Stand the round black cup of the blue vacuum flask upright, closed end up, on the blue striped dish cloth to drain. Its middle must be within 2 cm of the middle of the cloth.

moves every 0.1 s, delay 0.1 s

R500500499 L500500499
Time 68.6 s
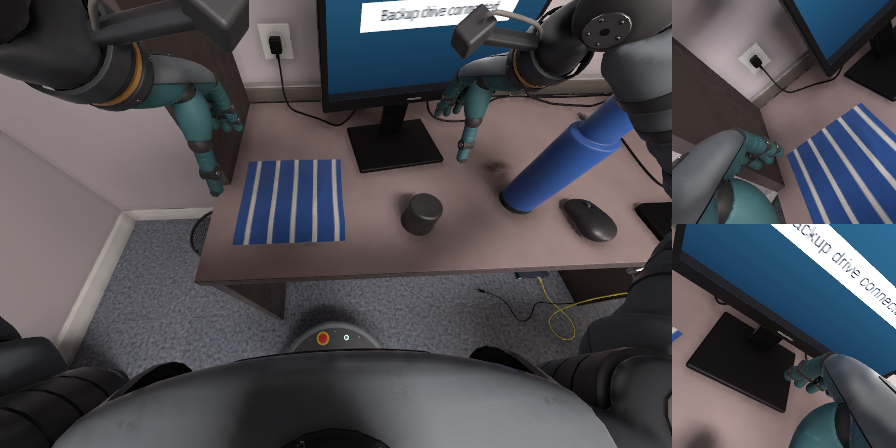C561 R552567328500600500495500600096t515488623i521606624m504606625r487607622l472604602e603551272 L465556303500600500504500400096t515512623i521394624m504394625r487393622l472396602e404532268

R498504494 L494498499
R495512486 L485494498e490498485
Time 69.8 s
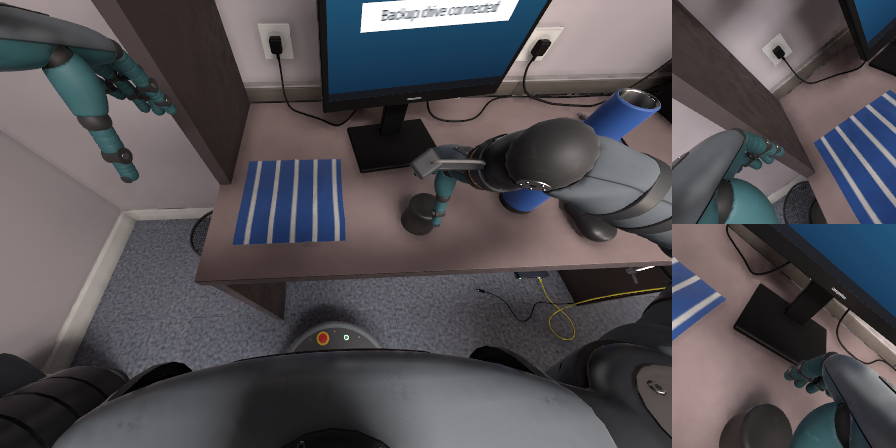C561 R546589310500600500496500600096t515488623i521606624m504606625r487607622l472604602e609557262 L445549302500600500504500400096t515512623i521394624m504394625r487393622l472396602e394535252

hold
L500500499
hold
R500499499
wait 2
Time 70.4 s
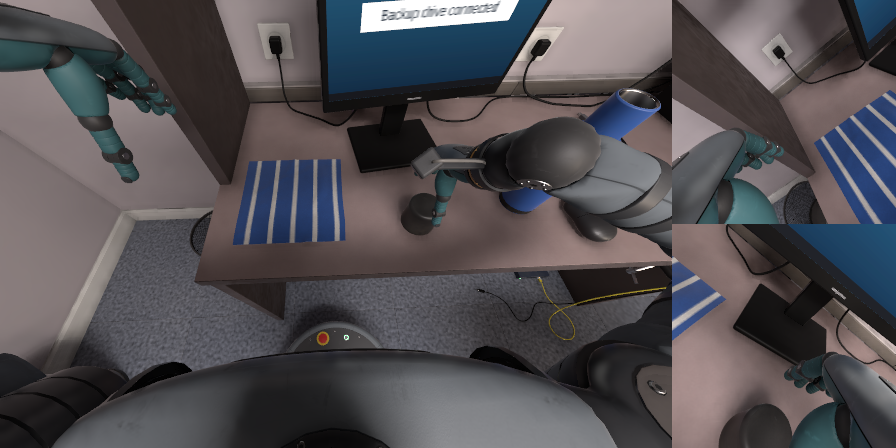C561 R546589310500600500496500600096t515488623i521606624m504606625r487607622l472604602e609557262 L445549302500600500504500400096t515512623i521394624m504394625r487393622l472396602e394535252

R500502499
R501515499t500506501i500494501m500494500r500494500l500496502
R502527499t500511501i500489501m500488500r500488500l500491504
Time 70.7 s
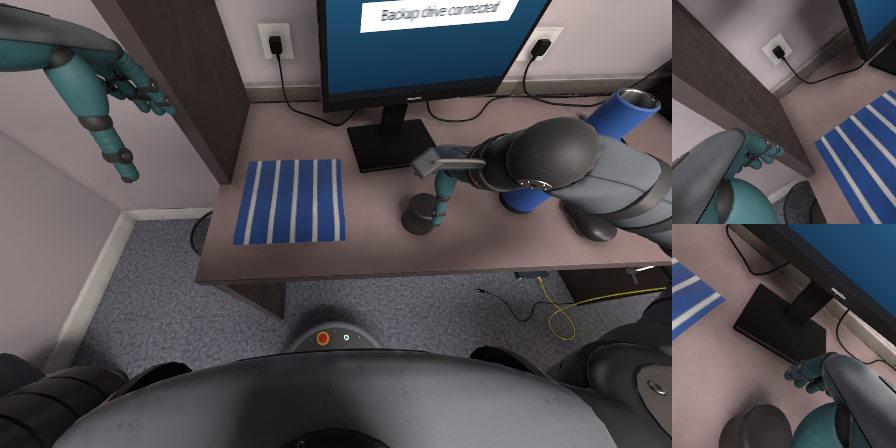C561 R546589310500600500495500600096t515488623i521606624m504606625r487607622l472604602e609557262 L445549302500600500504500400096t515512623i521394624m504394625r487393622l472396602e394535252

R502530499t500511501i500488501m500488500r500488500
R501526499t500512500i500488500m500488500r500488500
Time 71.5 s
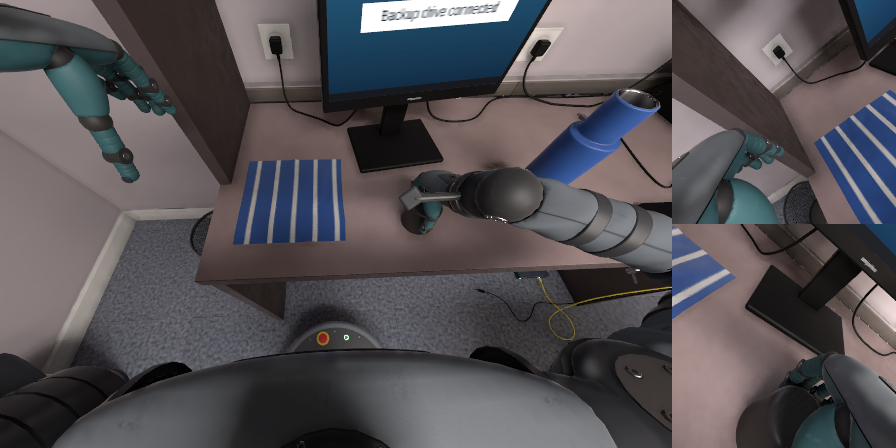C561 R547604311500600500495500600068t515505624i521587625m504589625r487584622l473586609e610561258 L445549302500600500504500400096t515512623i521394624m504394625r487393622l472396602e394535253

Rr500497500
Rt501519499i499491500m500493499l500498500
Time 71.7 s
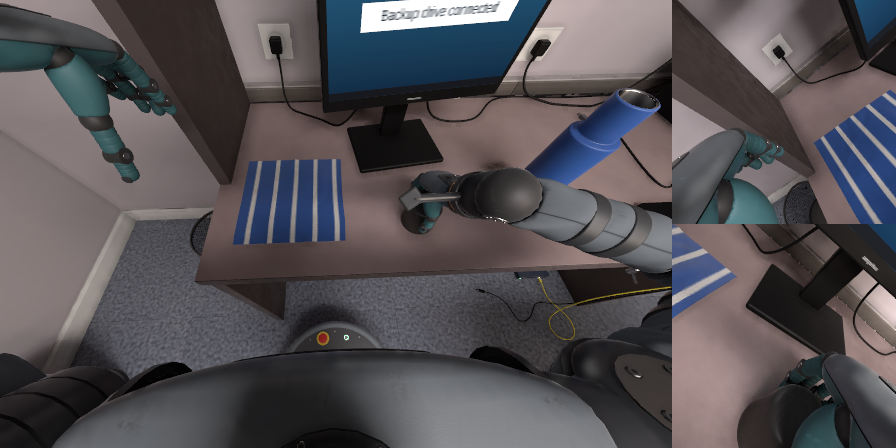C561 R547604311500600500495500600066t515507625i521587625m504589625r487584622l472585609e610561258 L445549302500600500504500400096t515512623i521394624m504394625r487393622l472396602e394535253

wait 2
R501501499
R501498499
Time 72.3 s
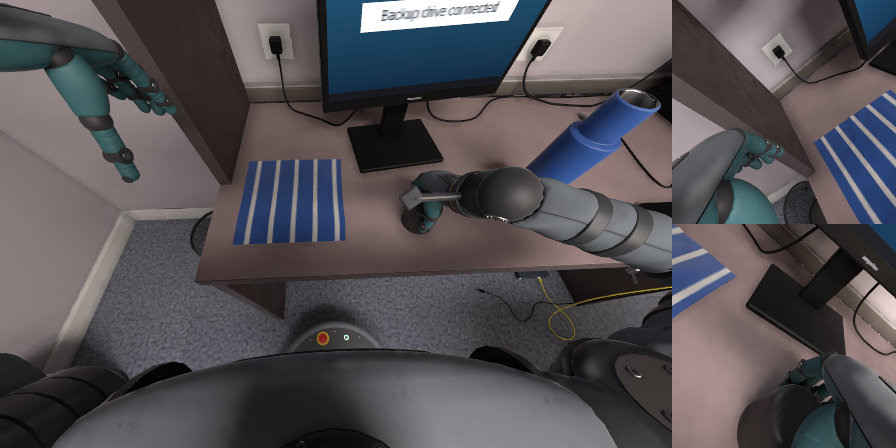C561 R547604311500600500495500600066t516507625i521587626m504589625r487584622l473584609e610561258 L445549302500600500504500400096t515512623i521394624m504394625r487393622l472396602e394535253

R500479499
R500478499
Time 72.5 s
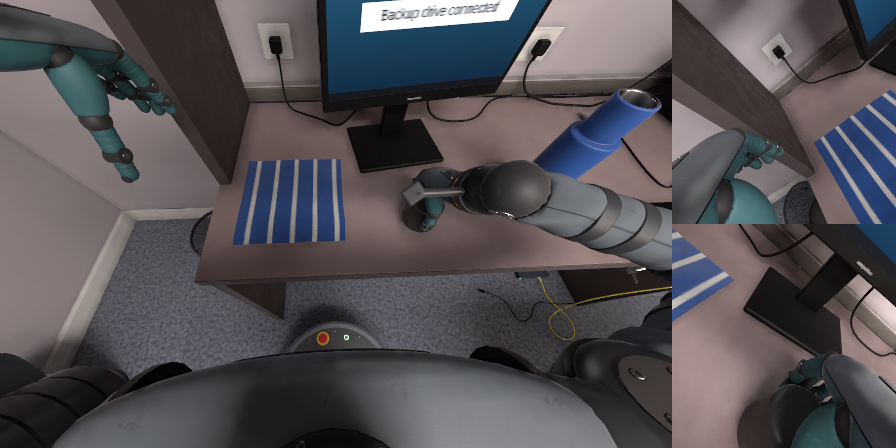C561 R547600310500600500496500600066t516507625i521587626m503589625r487584622l473584609e610559259 L445549302500600500504500400096t515512623i521394624m504394625r487393622l472396602e394535252

R500486499
R500495499
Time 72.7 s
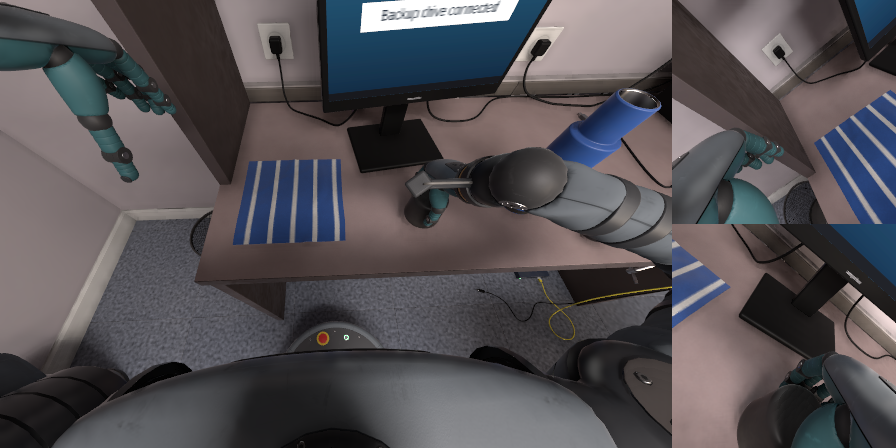C561 R547595310500600500496500600066t516507625i521587626m503589625r487584622l473584609e610558260 L445548302500600500504500400096t515512623i521394624m504394625r487393622l472396602e394535253

hold
Rt499518499m501493500
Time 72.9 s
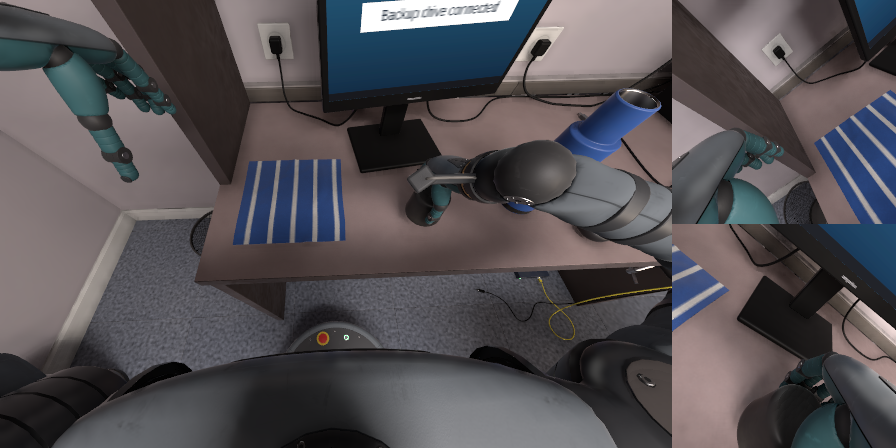C561 R547595310500600500496500600066t516507625i521587626m503589625r487584622l473584609e610558260 L445548302500600500504500400096t515512623i521394624m504394625r487393622l472396602e394535252

R498500500500499500500
R489498502500497500500
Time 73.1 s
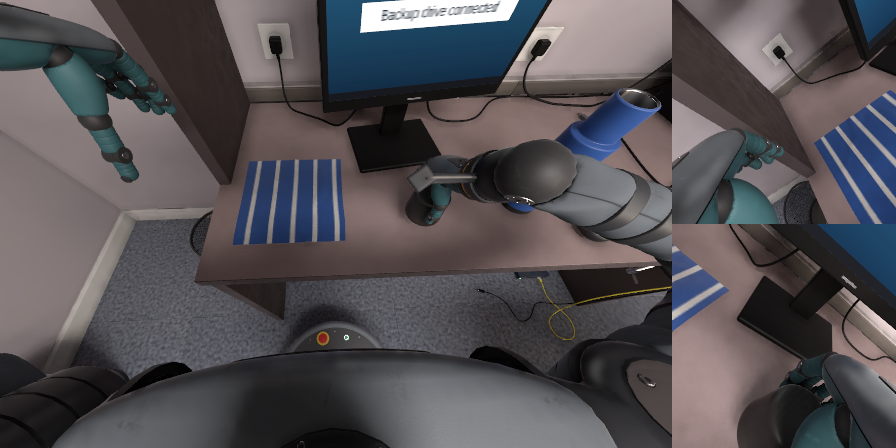C561 R547595310500600500496500600066t516507625i521587626m504589625r487584622l473584609e610558260 L445549302500600500504500400096t515512623i521394624m504394625r487393622l472396602e394535252

R478496504501495500500
R465495507501493500500
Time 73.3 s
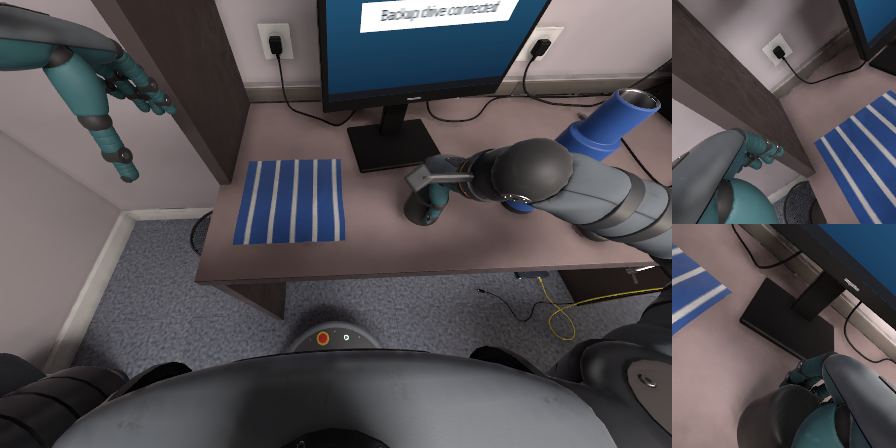C561 R543594311500600500492500600066t515507625i521587626m504589626r487584622l473584609e606560265 L445548302500600500504500400096t515512623i521394624m504394625r487393622l472396602e394535253

R455494509500491500500
R450495510500491500500
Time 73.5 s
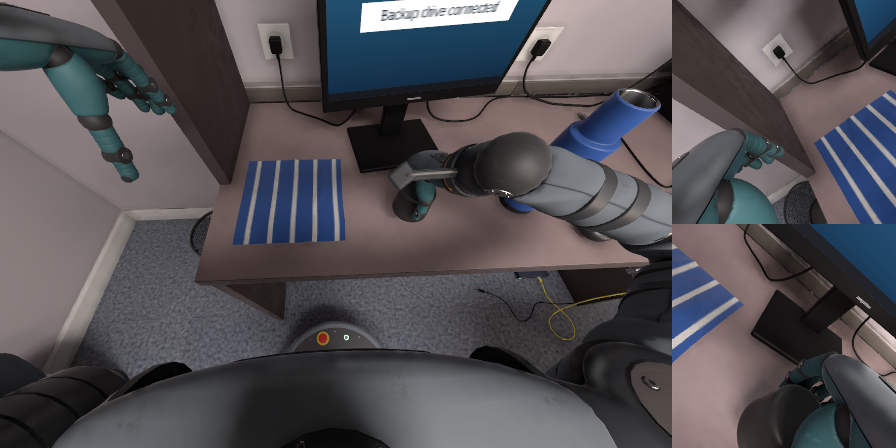C561 R535593313500600500486500599066t515507625i521586626m504589626r487584622l473584609e599563275 L445549302500600500504500400096t515512623i521394624m504394625r487393622l472396602e394535253

R450496510500491500500
R450497510500491500500
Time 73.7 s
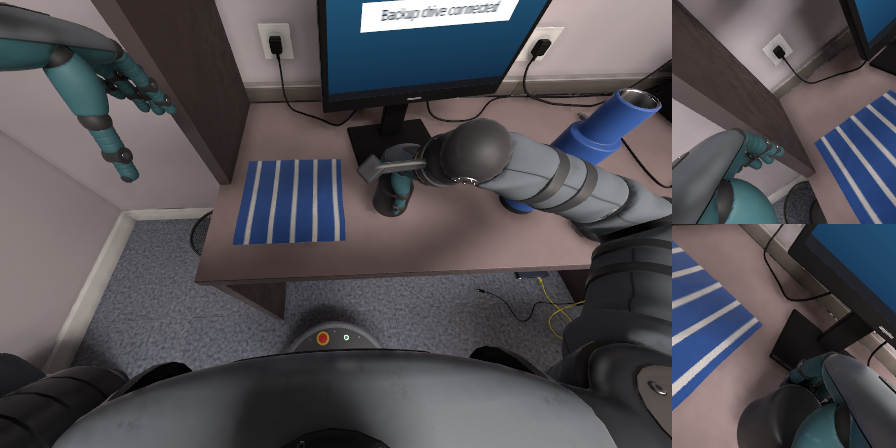C561 R523592316500600500479500598066t515507625i521586626m504589626r487584622l473584609e590564283 L445549302500600500504500400096t515512623i521394624m504394625r487393622l472396602e394535252

R450498510501491500500
R450499510501491501500
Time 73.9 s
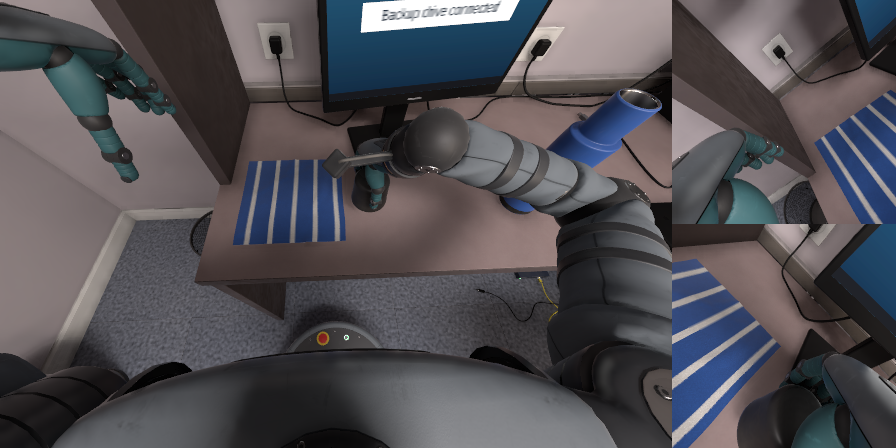C561 R515592318500600500474500597066t515507625i521586626m504589626r487584622l473584609e585564287 L445549302500600500504500400096t515512623i521394624m504394625r487393622l472396602e394535252

R450500510501491501500
R450503510500491501500
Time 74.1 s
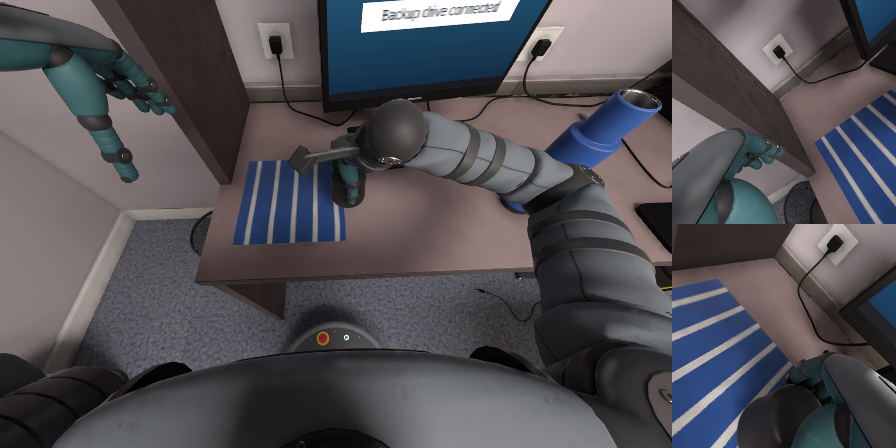C561 R504592320500600500468500595066t515507625i521586626m504589626r487584622l473584609e576564292 L445549302500600500504500400096t515512623i521394624m504394625r487393622l472396602e394535252

R451505510500491501500
R457508509501490501500
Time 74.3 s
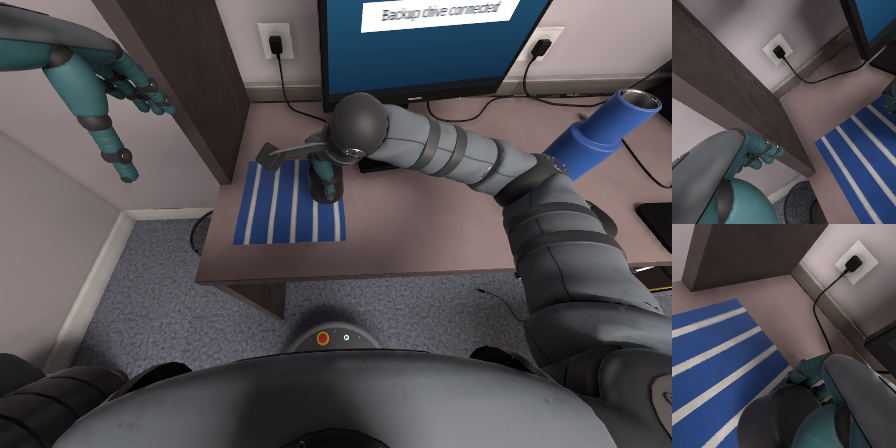C561 R490593323500600499460501591066t515507625i521586626m504589626r487584622l473584609e562563297 L445549302500600500504500400096t515512623i521394624m504394625r487393622l472396602e394535252

R464511507501491501500t498518498
R475514505501493501500
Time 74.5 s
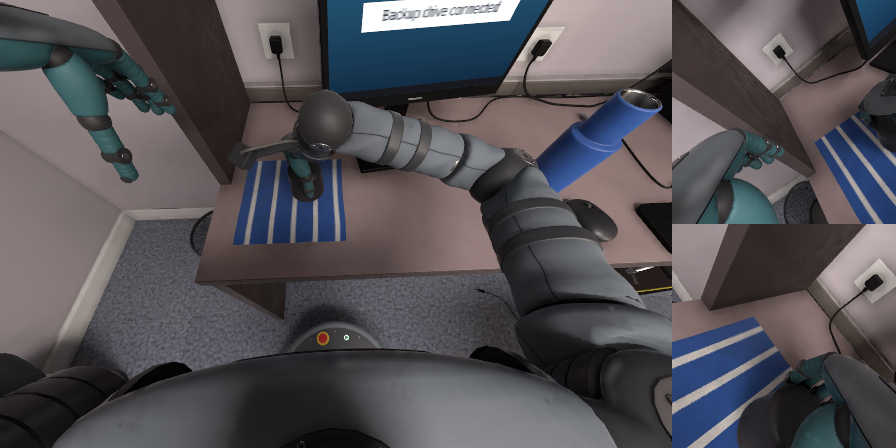C561 R480595325501600500453501588066t515507625i521586626m504589626r487584622l473584609e556564298 L445549302500600500504500400096t515512623i521394624m504394625r487393622l472396602e395535252

R485515503501495501500
R494513502500497501500
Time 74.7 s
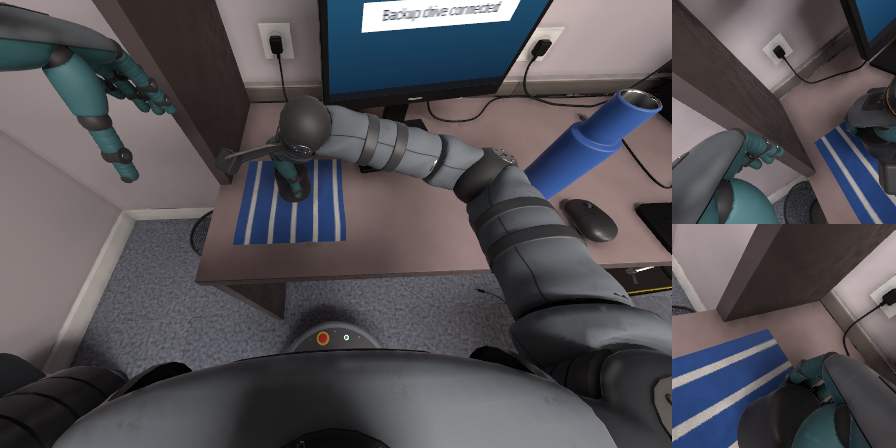C561 R476597326501600500449500586066t514507624i521586626m504589626r487584622l473584609e554564298 L445549302500600500504500400096t515512623i521394624m504394625r487393622l472396602e395535252

R499511500500498501500
R501508499
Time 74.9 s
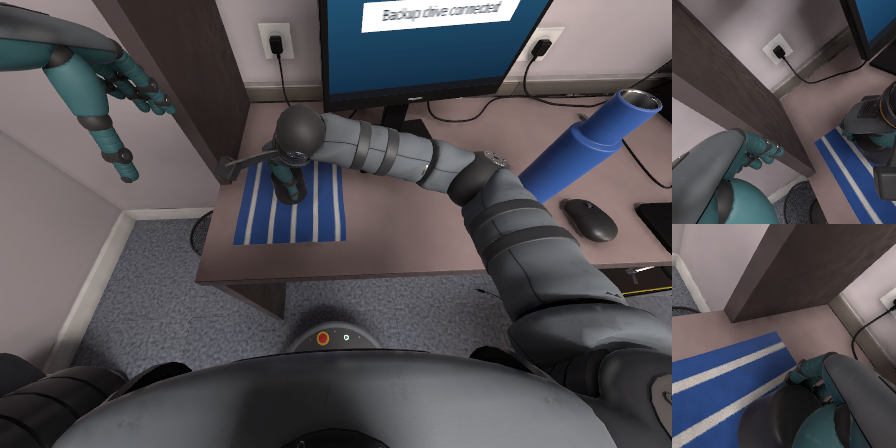C561 R474601326500600500447500585066t514507624i521586626m504589626r487584622l473584609e553566298 L445549302500600500504500400096t515512623i521394624m504394625r487393622l472396602e395535252

R501506499
Rt501518499
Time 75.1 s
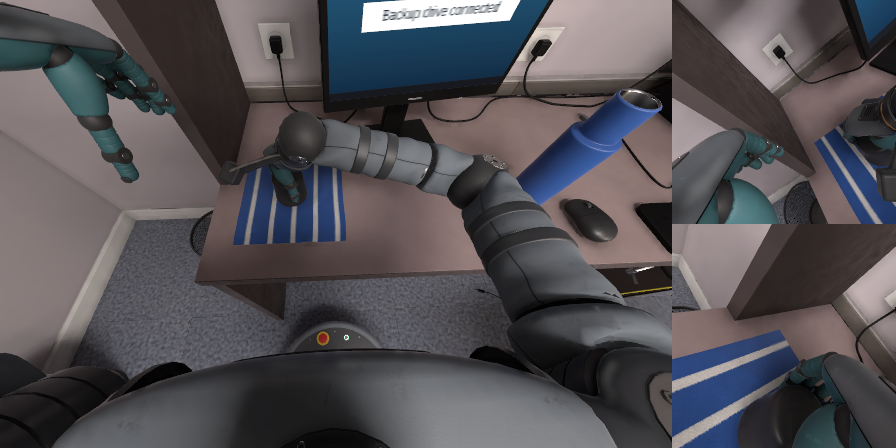C561 R474602326500600500446500584066t514507624i521586626m504589626r487584622l473584609e554567297 L445549302500600500504500400096t515512623i521394624m504394625r487393622l472396602e395535252

hold
hold
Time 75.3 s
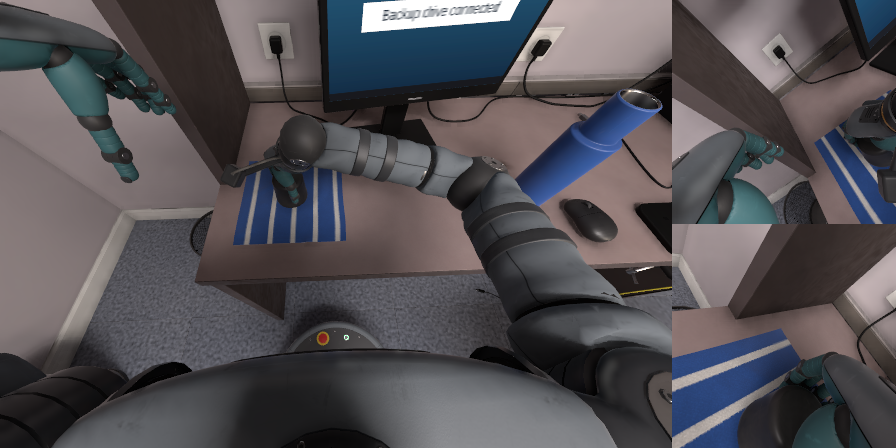C561 R474603326500600500446500584066t514507624i521586626m504589626r487584622l473584609e554567297 L445549302500600500504500400096t515512623i521394624m504394625r487393622l472396602e395535252

hold
hold
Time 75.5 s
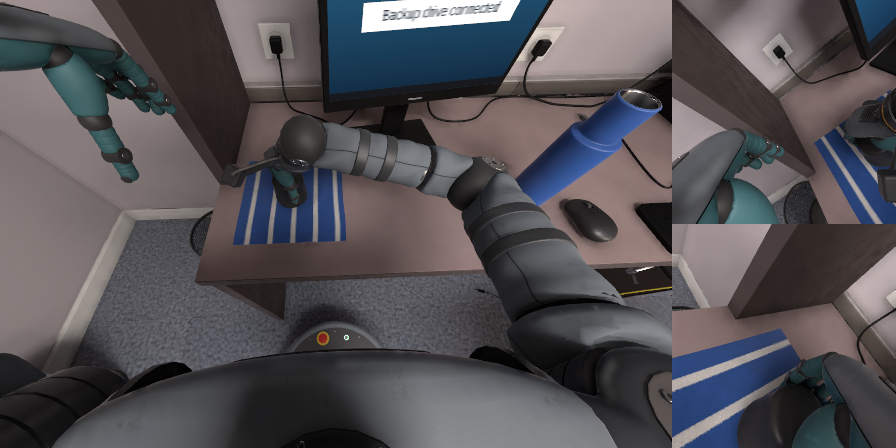C561 R474603326500600500446500584066t515507624i521586626m504589626r487584622l473584609e554567297 L445549302500600500504500400096t515512623i521394624m504394625r487393622l472396602e395535252

hold
R502500499
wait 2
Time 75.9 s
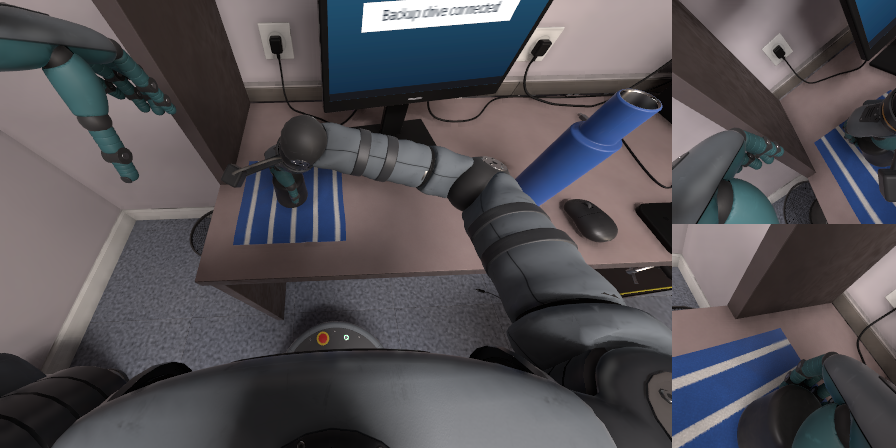C561 R474603326500600500446500584066t515506624i521586626m504589626r487584622l473584609e554567297 L445549302500600500504500400096t515512623i521394624m504394625r487393622l472396602e395535252

hold
Rt500509500i500495500m500497500r500499500
Rt499500500i500499500m500499500r500499500
Rt500499500i500501500m500501500r500501500l500501500
Rt500499500i500502500m500502500r500502500l500502500
Rt500499500i500503500m500503500r500503500l500503500
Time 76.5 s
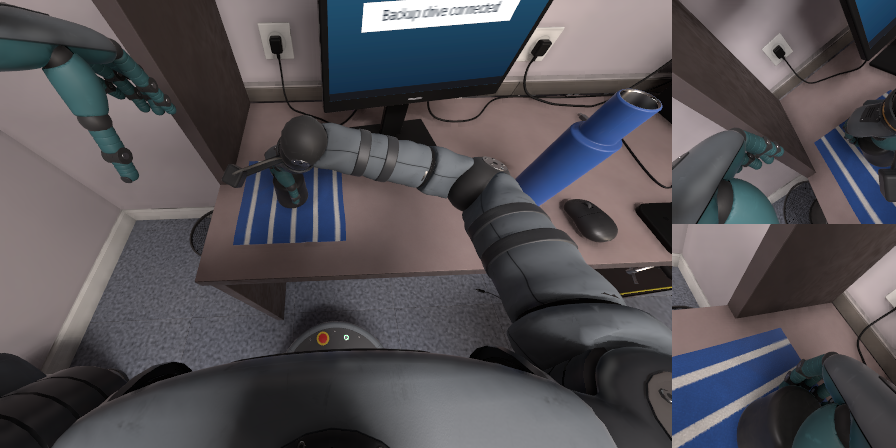C561 R474603326500600500446500584069t515504624i521587626m504590626r487584622l472584609e554567297 L445549302500600500504500400096t515512623i521394624m504394625r487393622l472396602e395535252

Rt500498500i500503500m500503500r500504500l500503500
Rt500492500i500508500m500508500r500512500l500511497
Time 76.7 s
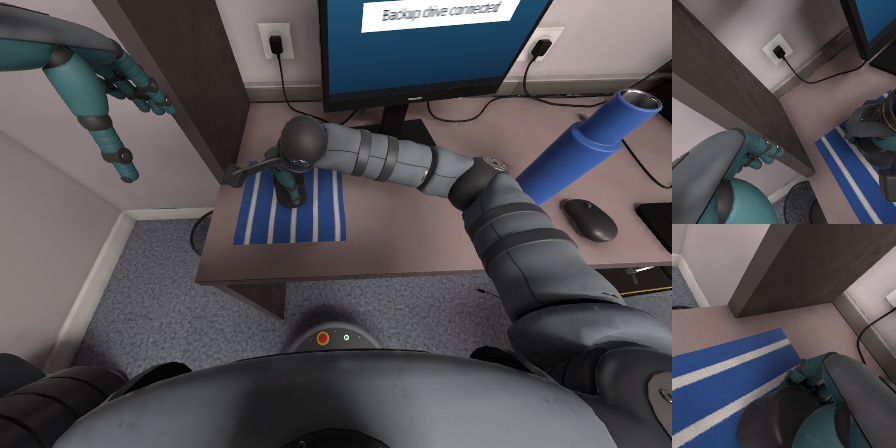C561 R474603326500600500446500584070t515504624i521588626m504591626r487586622l472586609e554567297 L445549302500600500504500400096t515512623i521394624m504394625r487393622l472396602e395535252

Rt500491500i500509500m500508500r500513500l500512496
Rm500505500
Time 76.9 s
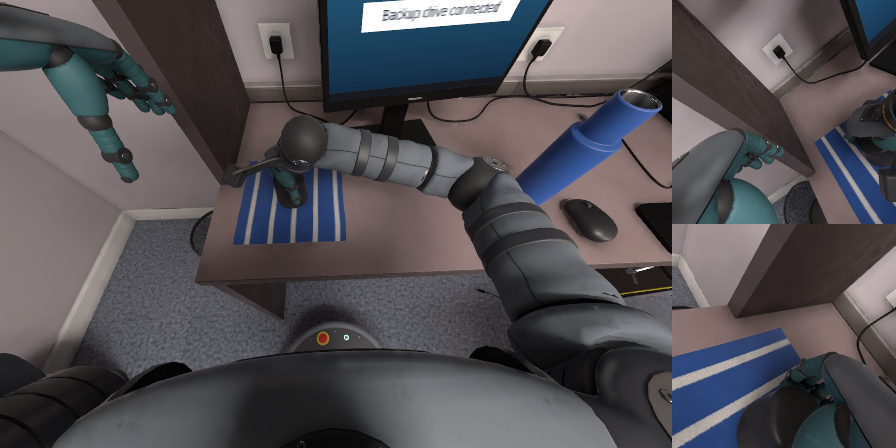C561 R474603326500600500446500584076t515502624i521592626m504594626r487590622l472590609e554567297 L445549302500600500504500400096t515512623i521394624m504394625r487393622l472396602e395535252

hold
R501496499
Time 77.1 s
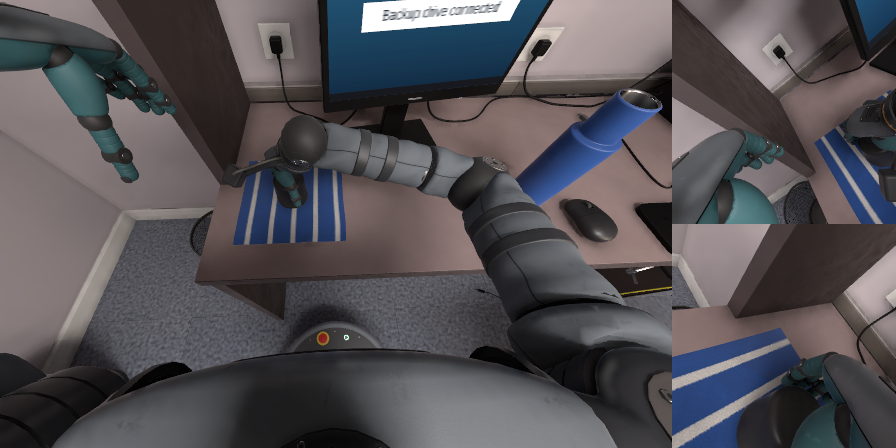C561 R474603326500600500446500584088t514495624i521598626m504599626r487599622l472598606e554567297 L445549302500600500504500400096t515512623i521394624m504394625r487393622l472396602e395535252

R501489499
R500480499
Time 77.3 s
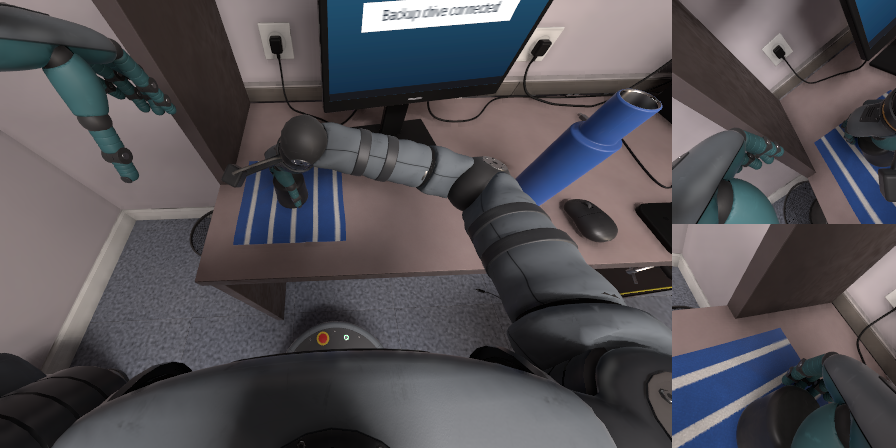C561 R474603326500600500446500584089t514495624i521598626m504599626r487600622l472599605e554567297 L445549302500600500504500400096t515512623i521394624m504394625r487393622l472396602e395535252

R500472498e495488503
R502466496e496487503
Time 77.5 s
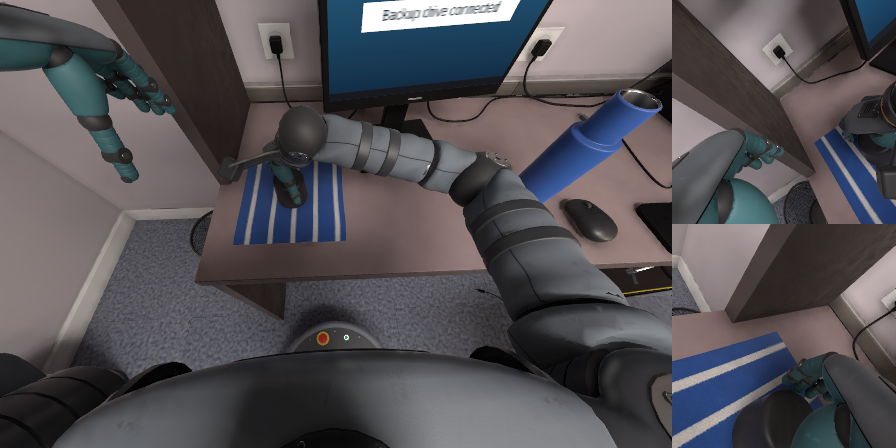C561 R474599326500600500446500584089t514495624i521598626m504599626r487600622l472599605e554565298 L445549302500600500504500400096t515512623i521394624m504394625r487393622l472396602e395535252

R503462493
R503465491
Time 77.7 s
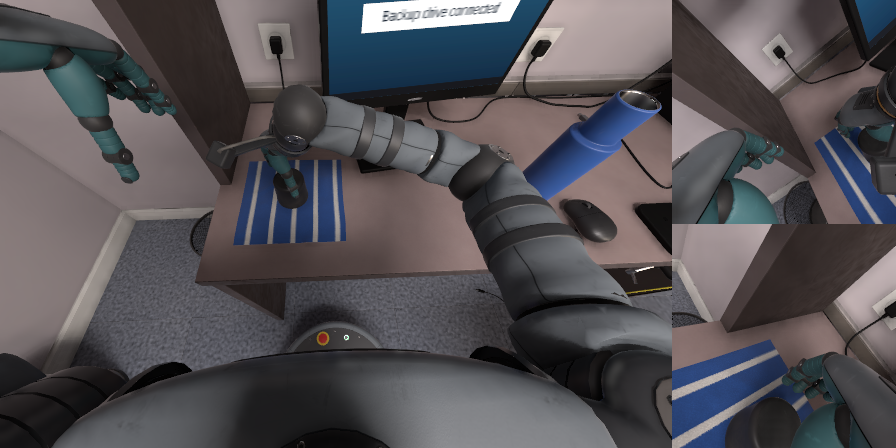C561 R474589325500600500446500584089t514495624i521598626m504599626r487600622l472599605e552560299 L445549302500600500504500400096t515512623i521394624m504394625r487393622l472396602e395535252

R504471488
R504478487
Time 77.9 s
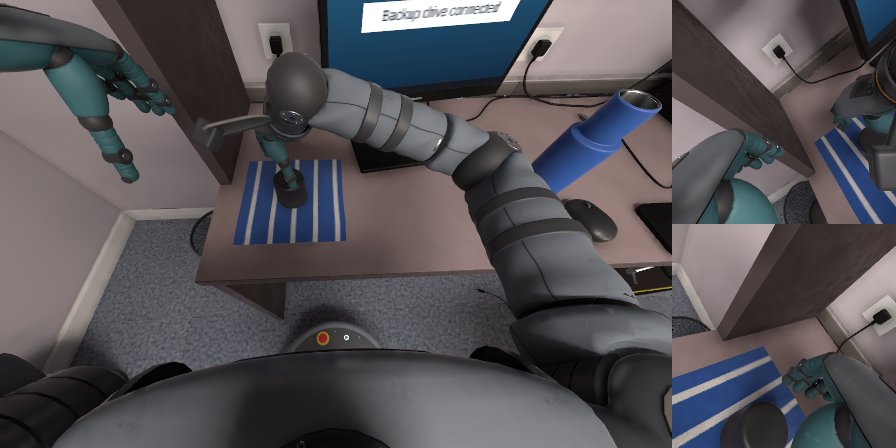C561 R475582323500600500446499584089t514495624i521598626m504599626r487600622l472599605e552556300 L445549302500600500504500400096t515512623i521394624m504394625r487393622l472396602e395535252

R504483488
R503490491e501489501
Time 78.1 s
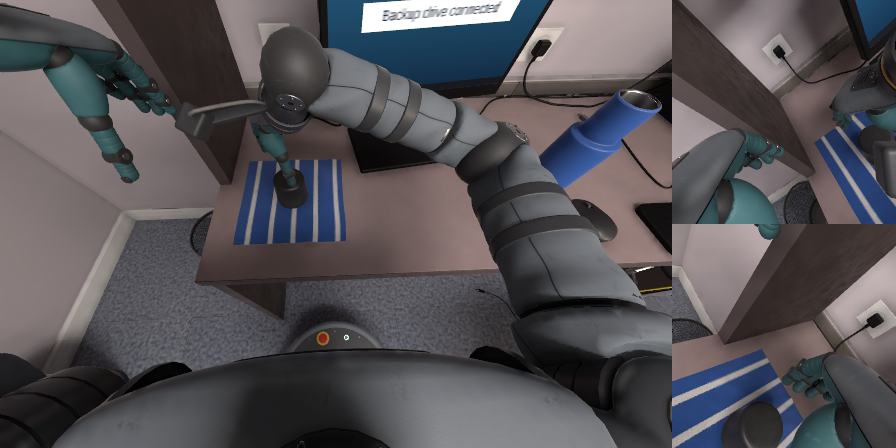C561 R476578321500600500447499585089t514495624i521598626m504599626r487600622l472599605e552555300 L445549302500600500504500400096t515512623i521394624m504394625r487393622l472396602e395535252

Re501493500 Le500500500
hold
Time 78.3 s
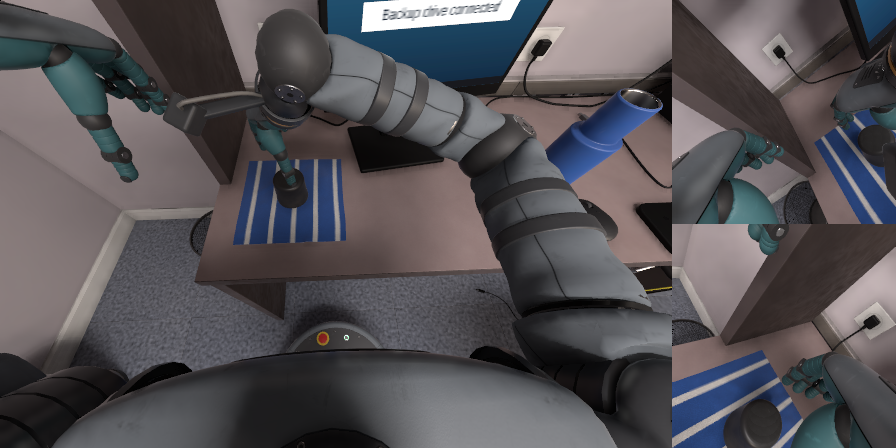C561 R476574319500600501446499584089t514495624i521598626m504599626r487600622l472599605e553550300 L445547302500600500504500400096t515512623i521394624m504394625r487393622l472396602e395534253

hold
hold
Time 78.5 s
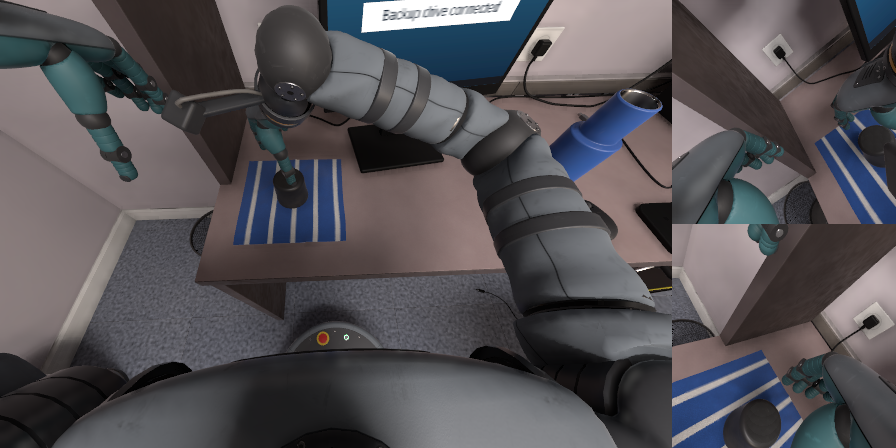C561 R476576319500600500446500584089t514495624i521598626m504599626r487600622l472599605e553552300 L445549302500600500504500400096t515512623i521394624m504394625r487393622l472396602e395535252

R501499499
hold
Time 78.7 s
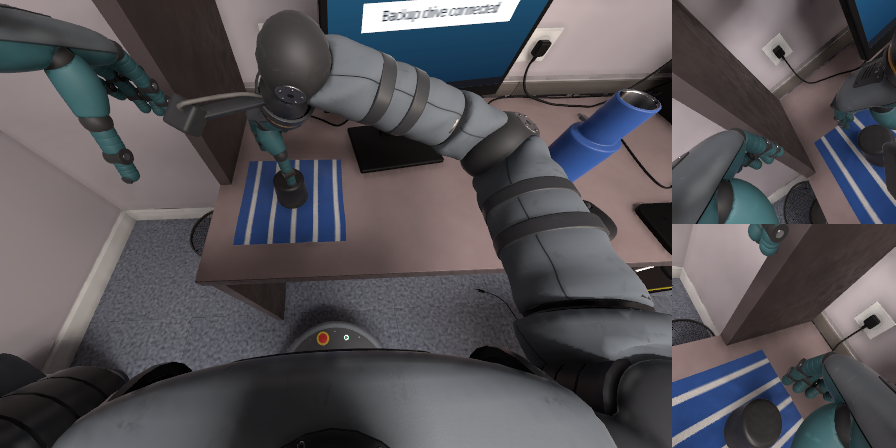C561 R476576319500600500446500584089t514495624i521598626m504599626r487600622l472599605e553552300 L445549302500600500504500400096t515512623i521394624m504394625r487393622l472396602e395535252

hold
hold
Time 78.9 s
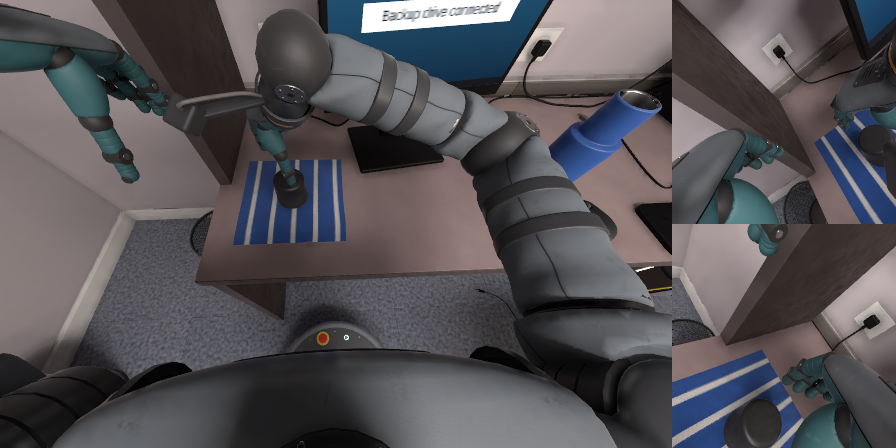C561 R476576319500600500446500584089t514495624i521598626m504599626r487600622l472599605e553552300 L445549302500600500504500400096t515512623i521394624m504394625r487393622l472396602e395535252

hold
hold
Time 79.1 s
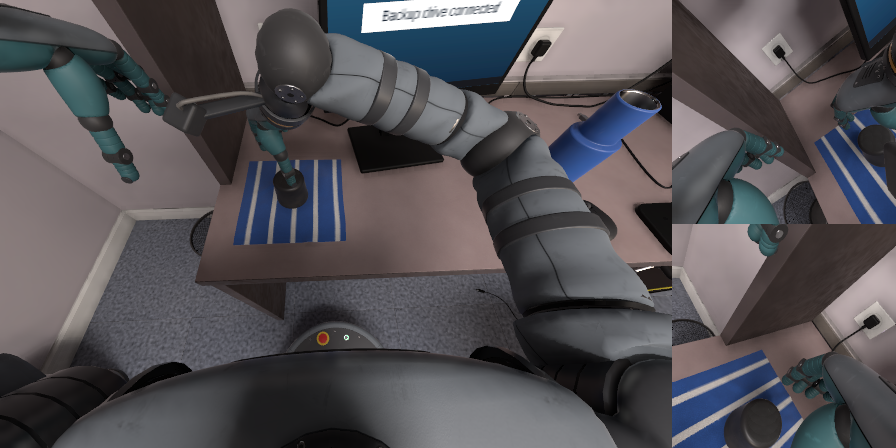C561 R476576319500600500446500584089t514495624i521598626m504599626r487600622l472599605e553552300 L445549302500600500504500400096t515512623i521394624m504394625r487393622l472396602e395535252

hold
hold
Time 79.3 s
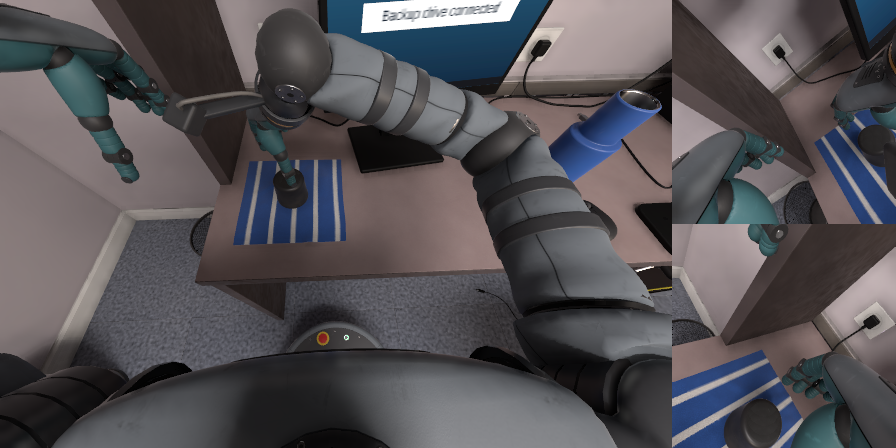C561 R476576319500600500446500584089t514495624i521598626m504599626r487600622l472599605e553552300 L445549302500600500504500400096t515512623i521394624m504394625r487393622l472396602e395535252

done
